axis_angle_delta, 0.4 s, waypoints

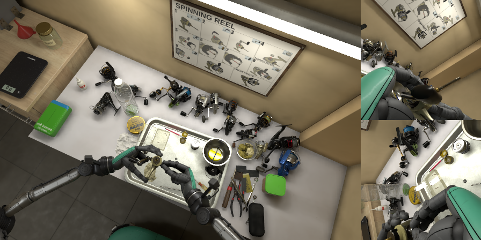R 518 20 222, 10 100 -1, 70 -8 -71, 0, tips 15 42 122, 24 53 125, 6 59 124, -10 42 61, -21 40 55. L 502 61 231, -10 -99 0, -99 10 7, 85, tips 16 6 125, 23 -91 126, 5 -97 126, -10 -43 56, -22 -42 51. Base. Camera 399 -78 1039, 34 12 -93, 35 -94 0

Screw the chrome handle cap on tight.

right position: 0.2 0.0 0.0; rotation: 0.07 1.00 -0.02 29.1; thumb: 0.1 0.1 0.0; index: -0.1 -0.1 -0.1; middle: 0.0 -0.2 0.0; ring: 0.0 0.0 0.0; little: 0.0 0.0 0.0
left position: 0.0 -0.2 0.1; rotation: -0.53 -0.47 -0.71 0.2; gripper: 6.9; thumb: 0.0 -3.4 0.2; index: 0.0 1.6 0.0; middle: 0.0 1.6 0.0; ring: 0.0 0.1 0.0; little: 0.0 0.0 0.0
base: 0.0 0.0 0.0
